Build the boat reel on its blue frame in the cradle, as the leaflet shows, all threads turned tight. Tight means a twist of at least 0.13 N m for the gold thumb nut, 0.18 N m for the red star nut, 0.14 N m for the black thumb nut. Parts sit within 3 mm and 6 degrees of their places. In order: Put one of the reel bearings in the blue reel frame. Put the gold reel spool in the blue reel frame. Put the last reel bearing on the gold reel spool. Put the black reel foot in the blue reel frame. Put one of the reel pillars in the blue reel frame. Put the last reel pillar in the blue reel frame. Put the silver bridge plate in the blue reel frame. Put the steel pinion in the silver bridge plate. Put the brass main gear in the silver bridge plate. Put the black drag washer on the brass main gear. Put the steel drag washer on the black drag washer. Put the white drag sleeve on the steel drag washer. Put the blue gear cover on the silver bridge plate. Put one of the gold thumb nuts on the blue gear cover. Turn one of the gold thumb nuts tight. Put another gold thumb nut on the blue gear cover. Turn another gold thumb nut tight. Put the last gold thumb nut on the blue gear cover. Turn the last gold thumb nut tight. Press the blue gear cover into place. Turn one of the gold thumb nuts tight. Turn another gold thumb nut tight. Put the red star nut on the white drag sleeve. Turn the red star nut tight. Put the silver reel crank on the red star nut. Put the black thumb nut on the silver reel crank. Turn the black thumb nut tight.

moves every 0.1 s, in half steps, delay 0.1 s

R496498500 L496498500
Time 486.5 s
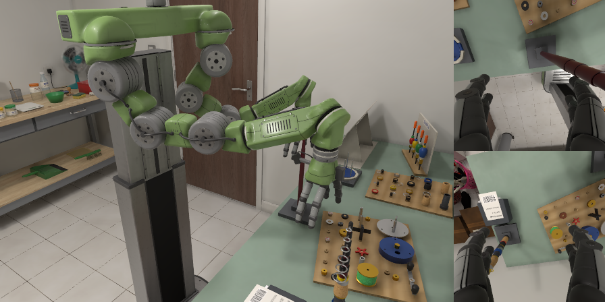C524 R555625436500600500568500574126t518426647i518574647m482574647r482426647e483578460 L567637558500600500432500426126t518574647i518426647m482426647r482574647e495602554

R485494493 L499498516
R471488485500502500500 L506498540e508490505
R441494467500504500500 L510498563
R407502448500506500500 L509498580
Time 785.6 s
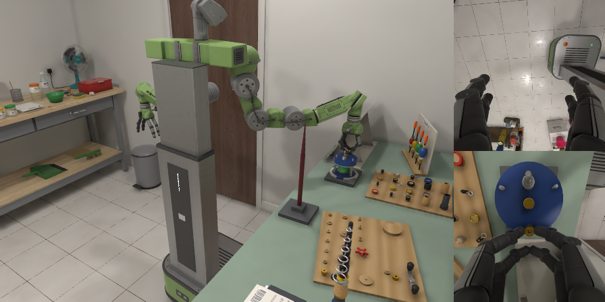C524 R646670626500600500429500571013t518486646i518515646m482506644r482494644e571621616 L379671708500600500577500436126t518574647i518426647m482426647r482574647e442631671

R505498482500620500500
R501498481500620500500
R496496481500622500500
R492498482498622499500
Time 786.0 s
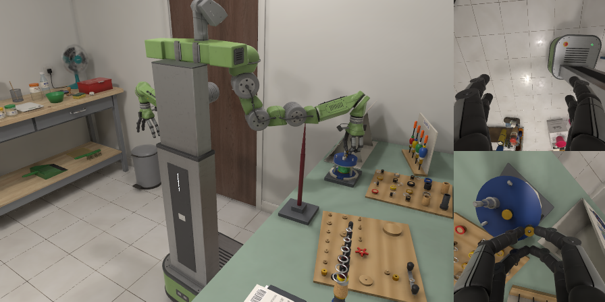C524 R647670622500600500508500600013t518486646i518515646m482506644r482494644e571616615 L379671708500600500577500436126t518574647i518426647m482426647r482574647e442631671

R489498483498622499500e490488494
R486496486500622500500e488492493
R485496488500614500500t500506497i500490497m500495498r500505498e487502495
R490498494500572500500t500502499i500497499m500498499r500502499
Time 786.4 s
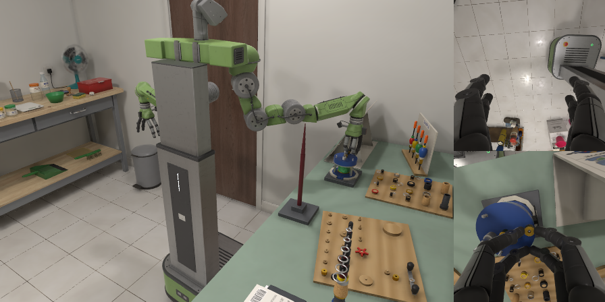C524 R645670619500600500575500566013t518486646i518515646m482506644r482494644e569615614 L379671708500600500577500436126t518574647i518426647m482426647r482574647e442631671

R494498498500528500500t500499500i500501500m500501500r500499500
Rt500499500
Rt500499500i500502500m500502500r500498500
Rt500498500i500503500m500503500r500497500
hold
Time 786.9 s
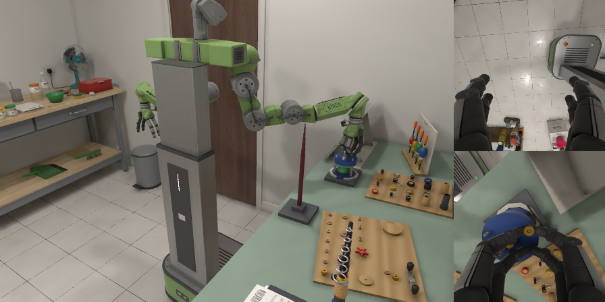C524 R644670618500600500592500538018t518483647i518517646m482508644r482492644e568615613 L379671708500600500577500436126t518574647i518426647m482426647r482574647e442631671

Ri500501500
R498498499500492500500i500499500m500505501r500495501
R503498503500452500500m500506502r500494502
R510496508500408500500i500499500m500506502r500494502
R510498513501384498500m500505502r500495502
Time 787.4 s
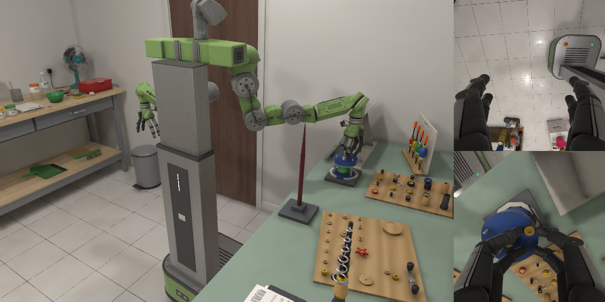C524 R645670619500600500581501558019t518482647i518518646m482514645r482486645e569616614 L379671708500600500577500436126t518574647i518426647m482426647r482574647e442631671

R508498514501380498500m500503501r500497501
R504498517500380500500
R502498518500378500500r500499500e510522508 Le500498500
R495498518500378500500e505526508 Le500496500
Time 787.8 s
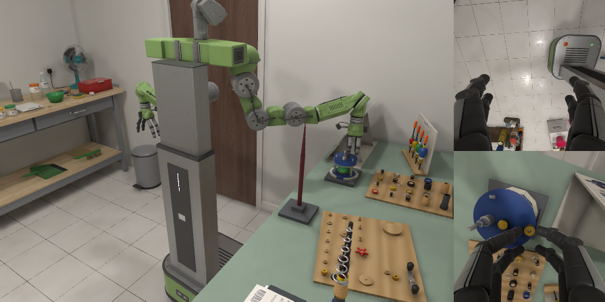C524 R647670622500600500520500598019t518482647i518518646m482517647r482483647e571618615 L379671708500600500577500436126t518574647i518426647m482426647r482574647e442631671

R492498516500378500500
R488496515500380500500
R484498513500380500500
R483498511500378500500
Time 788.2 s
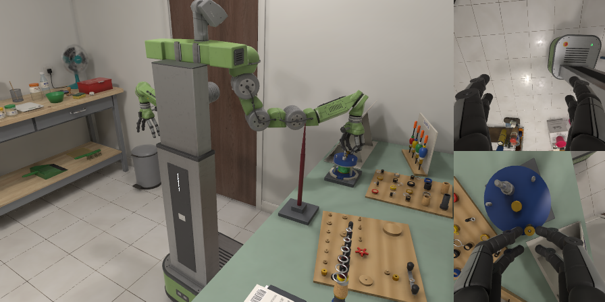C524 R646670625500600500437500578019t518482647i518518646m482518647r482482647e571623617 L379671708500600500577500436126t518574647i518426647m482426647r482574647e442630671

R482498508500378500500
R480498503500380500500
R479500498500380500500
R481498495500378500500
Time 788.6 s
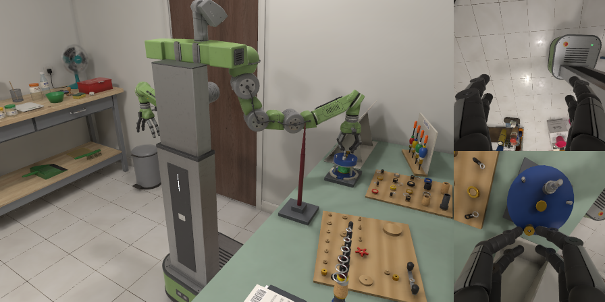C524 R643670627500600500400500502019t518482647i518518646m482518647r482482647e569628617 L379671708500600500577500436126t518574647i518426647m482426647r482574647e442630671

R481498493500386500500
R488498493500428500500
R494500498499472502500
R498498499
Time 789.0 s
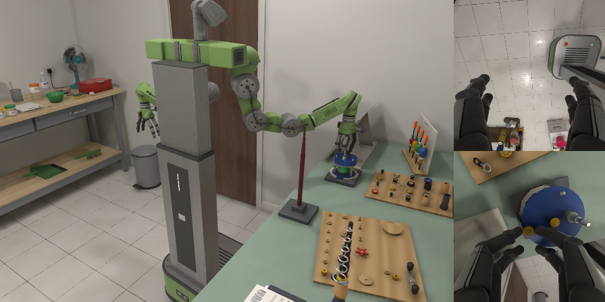C524 R639670626500600500425500434019t518482647i518518646m482518647r482482647e567632617 L379671708500600500577500436126t518574647i518426647m482426647r482574647e442630671

hold
hold
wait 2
R497498497
hold
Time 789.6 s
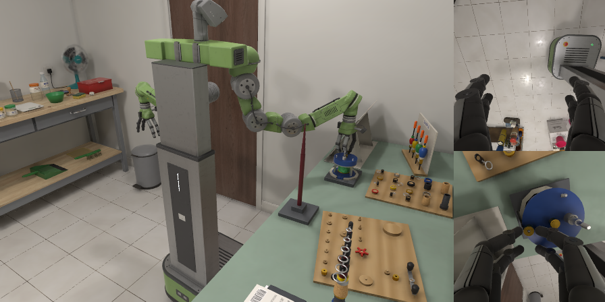C524 R639670626500600499427499432019t518482647i518518646m482518647r482482647e567632617 L379671708500600500577500436126t518574647i518426647m482426647r482574647e442630671

hold
hold
Rt500505500i500496500m500495500r500505500
hold
Rt500503500m500495500r500505500
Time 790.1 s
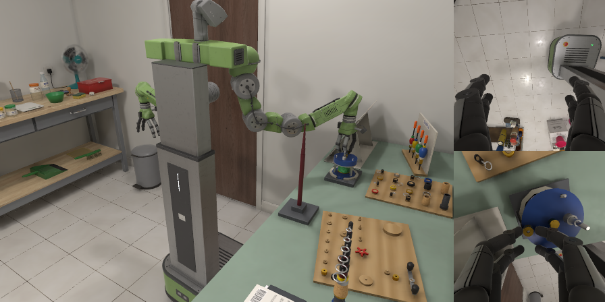C524 R639670626500600499427499432017t518483647i518516646m482516647r482484647e567632617 L379671708500600500577500436126t518574647i518426647m482426647r482574647e442630671

Rt500502499i500499500m500498499r500502499
Rt500506498i500494498m500495498r500505498
Rt500509496i500489495m500490495r500510495
R501498503501526498500t500511496i500488495m500489495r500511495
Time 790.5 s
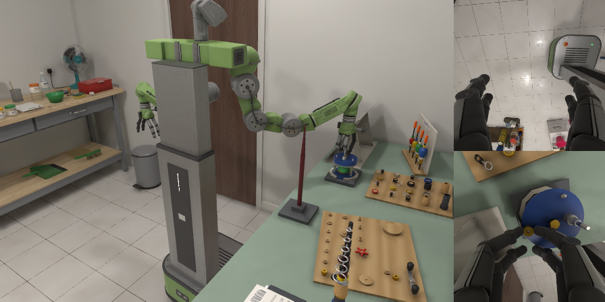C524 R639670626500600499427499432014t518484647i518514646m482511645r482489645e567632617 L379671708500600500577500436126t518574647i518426647m482426647r482574647e442630671

R509498505503572499500i500488495
R513496505502608501500t500511496m500494498r500506498
R516496504500622500500
R517498500498622499500
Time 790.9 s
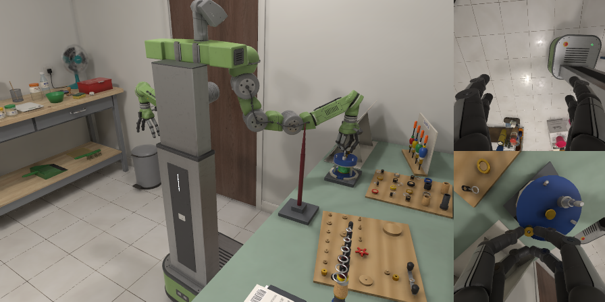C524 R642670627499600501402499481012t518485647i518514646m482506643r482494643e568629617 L379671708500600500577500436126t518574647i518426647m482426647r482574647e442630671

R517496496500620500500
R514496491500620500500
R513498488500622500500
R510498485498622499500
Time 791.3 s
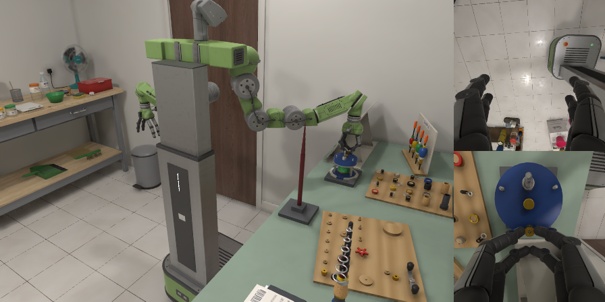C524 R646670626499600500430499571012t518487646i518515646m482506644r482494644e571621616 L379671708500600500577500436126t518574647i518426647m482426647r482574647e442630671

R506496483498620499500e500482494
R503496482500620500500t501508497i500486495e500488494
R499496480501622498500
R495498481500622500500
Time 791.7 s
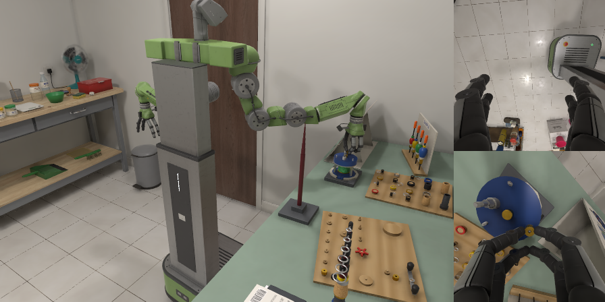C524 R647670623500600500498500600012t518487647i518515646m482506644r482494644e571619615 L379671708500600500577500436126t518574647i518426647m482426647r482574647e442630671

R490498481500622500500
R487498484500620500500
R484498485500620500500
R487496491500596500500t500504499i500493498m500497499r500503499
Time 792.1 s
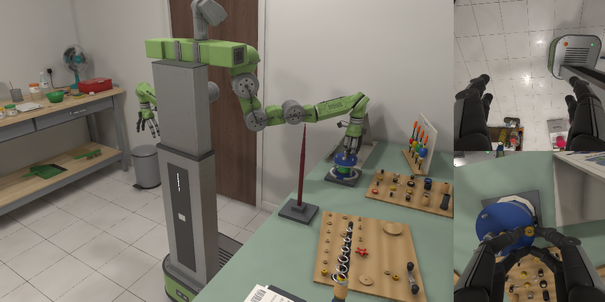C524 R645670619500600500575500566012t519486647i518515646m482506644r482494644e569615614 L379671708500600500577500436126t518574647i518426647m482426647r482574647e442630671

R491496495500550500500t499500500i500499500m500499500r500501500
Rt500499500i500501500m500501500r500499500
Rt500499500i500502500m500502500r500498500
Rt500498500i500502500m500502500r500498500
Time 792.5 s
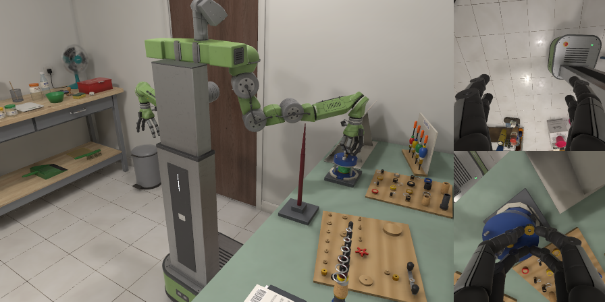C524 R644670618500600500592500538017t519484647i518517647m482508644r482492644e567613613 L379671708500600500577500436126t518574647i518426647m482426647r482574647e442630671

Rt500497500i500503500m500503500r500497500
hold
Ri500501499m500506501r500494501
Ri500499500m500507502r500493502
hold
R501498503500474500500m500505501r500496501
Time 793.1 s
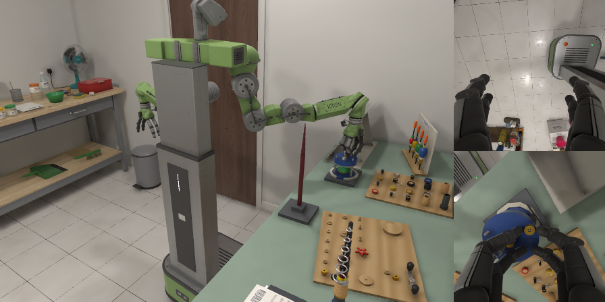C524 R644670618500600500592500538021t518482647i518519646m482513645r482487645e567613613 L379671708500600500577500436126t518574647i518426647m482426647r482574647e442630671

R507498505500428500500m500503501r500497501
R511498511500392500500
R510498513500380500500
R507498516500380500500e512524507 Le500498500
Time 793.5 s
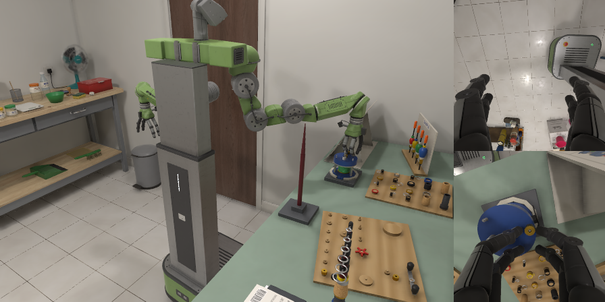C524 R646670619500600500567500574020t518482647i518518647m482518646r482483646e569614614 L379671708500600500577500436126t518574647i518426647m482426647r482574647e442630671

R502498518501380498500e507516505 Le497506501
R497498518501378498500
R494496517501378498500
R490498515500378500500
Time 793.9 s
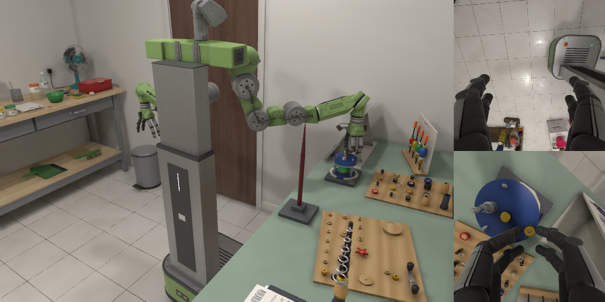C524 R647670623500600500487500599020t518482647i518518647m482518646r482482647e571618615 L379671708500600500577500436126t518574647i518426647m482426647r482574647e442631671

R488498515500380500500
R485498511500380500500
R482498508501378498500
R479498505501378498500
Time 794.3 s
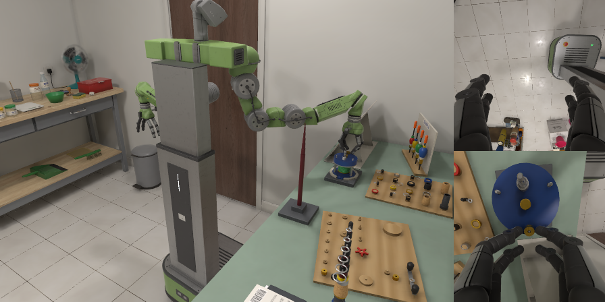C524 R645670626500600500410500544020t518482647i518518647m482518647r482482647e569623617 L379671708500600500577500436126t518574647i518426647m482426647r482574647e442631671

R478498502500378500500
R480498497500378500500
R481498493500380500500
R486500492500406500500
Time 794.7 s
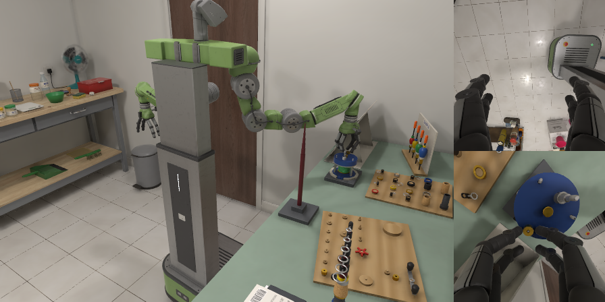C524 R641670626500600500409500459020t518482647i518518647m482518647r482482647e567628617 L379671708500600500577500436126t518574647i518426647m482426647r482574647e442631671

R491500496500452500500
R496498499500486500500
hold
hold
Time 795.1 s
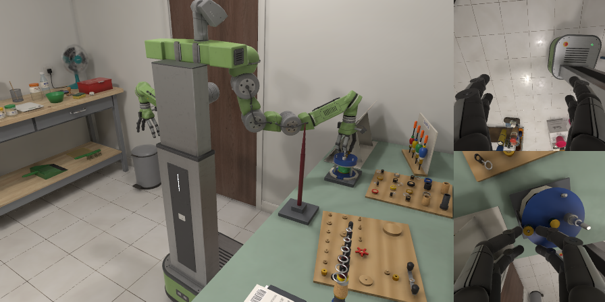C524 R640670626500600500427500432020t518482647i518518647m482518647r482482647e566629616 L379671708500600500577500436126t518574647i518426647m482426647r482574647e442631671

Rt500506499i500495500m500495500r500505500
hold
Ri500495500m500495500r500505500
Rt500503499i500497499m500498499r500502499
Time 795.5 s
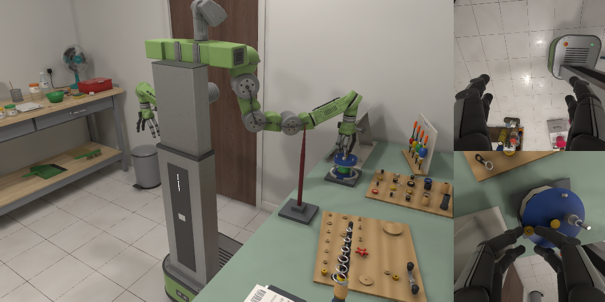C524 R640670626500600500426500432015t518484647i518515647m482514647r482486647e567629616 L379671708500600500577500436126t518574647i518426647m482426647r482574647e442631671

Rt500506497i500492496m500494497r500506497
Rt500509496i500487494m500490495r500510495
R500498500500526500500t500510496
R507498505500572500500t500511496i500487495m500493497r500507497
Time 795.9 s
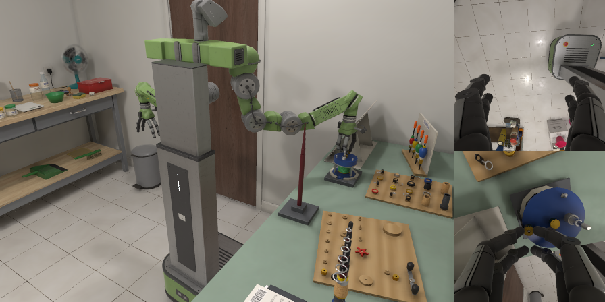C524 R640670626500600500425500433013t518485647i518514646m482507643r482493643e566629616 L379671708500600500577500436126t518574647i518426647m482426647r482574647e442631671

R513498505498608499500
R516496504498622499500
R515496499501622498500t500510496
R517496496501622498500
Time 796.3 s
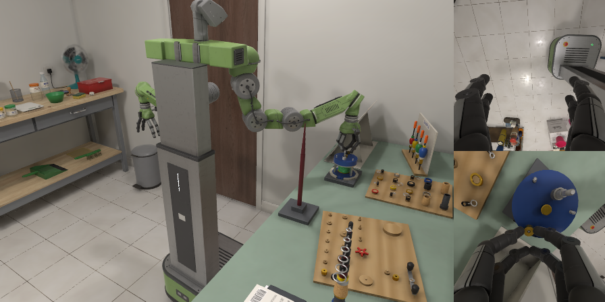C524 R643670627500600500400500502013t518485647i518514646m482506643r482494643e568625617 L379671708500600500577500436126t518574647i518426647m482426647r482574647e442631671

R514498491500622500500
R513498488500622500500
R510496485500620500500
R506496483500620500500
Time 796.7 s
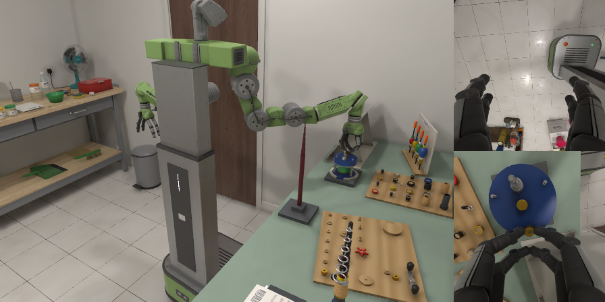C524 R646670625500600500446500584012t518486646i518515646m482506643r482494643e570618616 L379671708500600500577500436126t518574647i518426647m482426647r482574647e442631671

R505498482500622500500
R501496481500622500500
R495496481500622500500
R492498482498622499500
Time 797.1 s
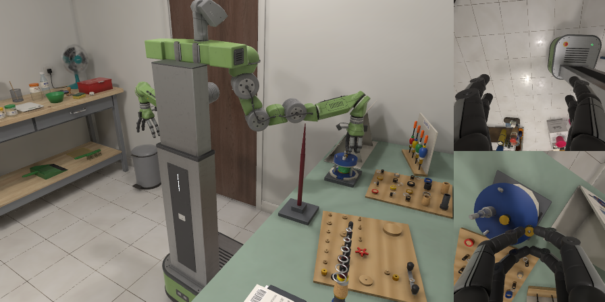C524 R647670622500600501520500598012t518486646i518515646m482506643r482494643e571614615 L379671708500600500577500436126t518574647i518426647m482426647r482574647e442631671

R488498482498622499500
R484496485500620500500
R485498490500594500500t500504498i500493497m500498499r500502499
R491498495500548500500t500499500i500499500m500499500r500501500
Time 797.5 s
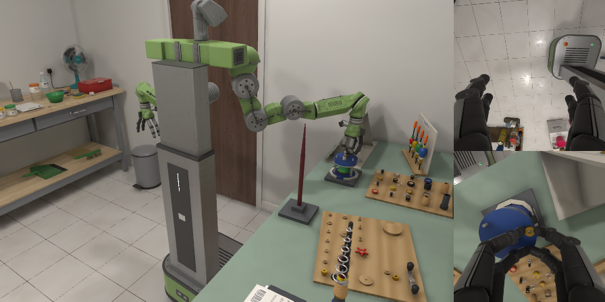C524 R645670619500600500590500544013t518486646i518515647m482506643r482494643e567609613 L379671708500600500577500436126t518574647i518426647m482426647r482574647e442631671

R495498496500514500500t500499500i500501500m500501500r500499500
Rt500498500i500501500m500502500r500498500
Rt500498500i500501499m500503500r500497500
Rt500498500
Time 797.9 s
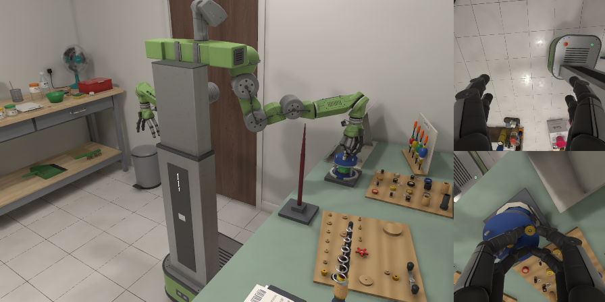C524 R644670618500600500593500538017t518484646i518518647m482508643r482492643e567609613 L379671708500600500577500436126t518574647i518426647m482426647r482574647e442631671

R497498501
hold
R501498503500474500500
R506498507500426500500
R509498510500392500500
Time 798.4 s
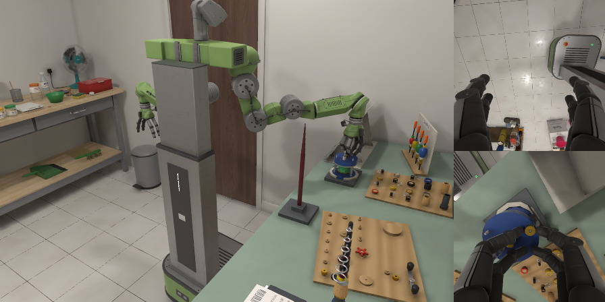C524 R645670618500600500590500544019t518483646i518518646m482510643r482490643e568609613 L379671708500600500577500436126t518574647i518426647m482426647r482574647e442631671

R510498513500380500500
R507498516500378500500
R502498518501380498500m500503501r500497501
R497498518501380498500t500499500m500505502r500495502
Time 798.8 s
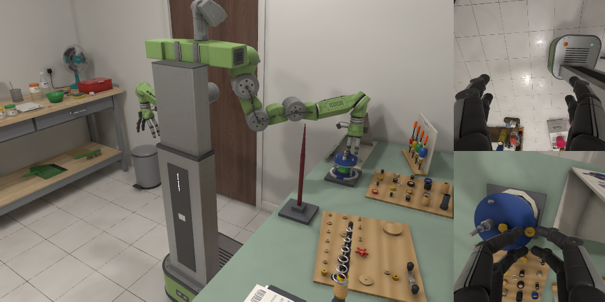C524 R647670622500600500519500598019t518483646i518518646m482510643r482490643e570613615 L379671708500600500577500436126t518574647i518426647m482426647r482574647e442631671

R494498517500378500500m500506502r500494502
R492496516500378500500m500505502r500495502
R488498515500380500500
R484498513500378500500m500503501r500497501
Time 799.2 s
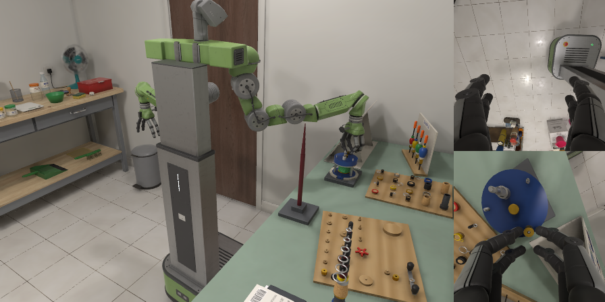C524 R646670625500600500437500578020t518482646i518518646m482516646r482484646e570617616 L379671708500600500577500436126t518574647i518426647m482426647r482574647e442631671

R479500509500378500500
R479498505500380500500
R480498501500380500500
R482498497500378500500
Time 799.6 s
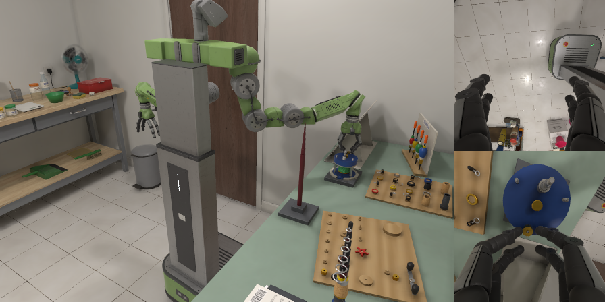C524 R643670627500600500401500513020t518482646i518518646m482518646r482482646e568621617 L379671708500600500577500436126t518574647i518426647m482426647r482574647e442631671

R479500492500378500500
R484498492500406500500
R491498495500452500500
hold
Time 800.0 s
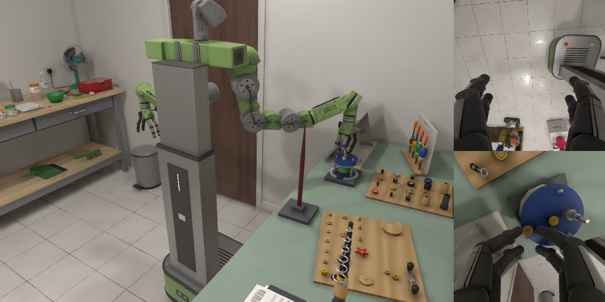C524 R640670626500600500425500434020t518482646i518518646m482518646r482482646e565626616 L379671708500600500577500436126t518574647i518426647m482426647r482574647e442631671

hold
hold
R500498500
Rt500502500i500498500m500498500r500502500
R500498500t500504500i500496500m500496500r500504500
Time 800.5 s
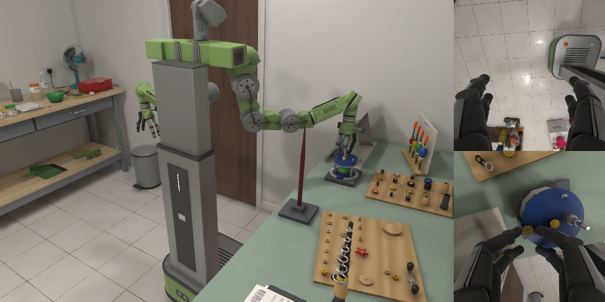C524 R640670626500600500426500432020t518482646i518518646m482518646r482482646e566626616 L379671708500600500577500436126t518574647i518426647m482426647r482574647e442631671

Rt500504500
Rt500504500i500496500m500496500r500504500
Rt500501499i500497499m500498499r500502499
Rt500505498i500492497m500494498r500506498
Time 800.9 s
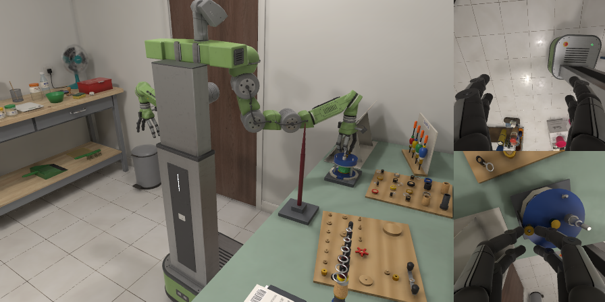C524 R640670626500600500426500432015t518485647i518516647m482513646r482487646e566626616 L379671708500600500577500436126t518574647i518426647m482426647r482574647e442631671

Rt500508496i500487494m500490495r500510495
Ri500488495
R498498499502508501500t500509497i500487495m500492497r500508497
R506498502502548501500i500488496m500495499r500505499
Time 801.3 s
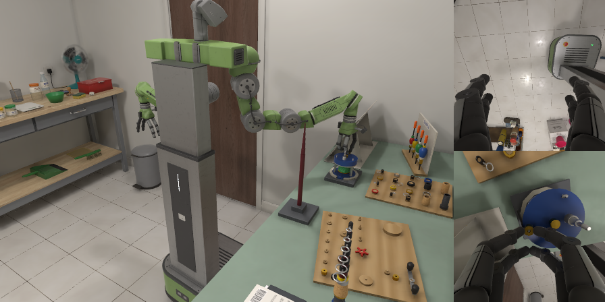C524 R640670626500600500426500433012t518486646i518514646m482507643r482493643e566626616 L379671708500600500577500436126t518574647i518426647m482426647r482574647e442631671

R510498506500592500500m500496499
R515498506498616499500
R516498502500622500500
R516498498500622500500
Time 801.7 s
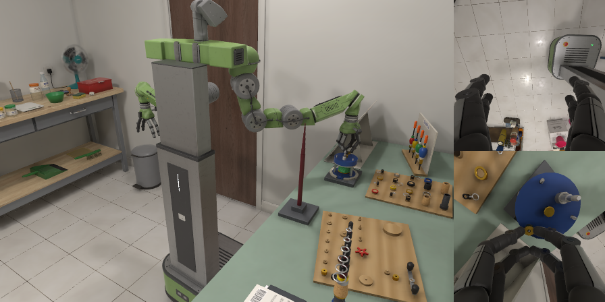C524 R643670627500600500400500502012t518486646i518514646m482506643r482494644e568621617 L379671708500600500577500436126t518574647i518426647m482426647r482574647e442631671

R516498493500622500500
R513498490501622498500
R511498487501622498500
R508500484500620500500
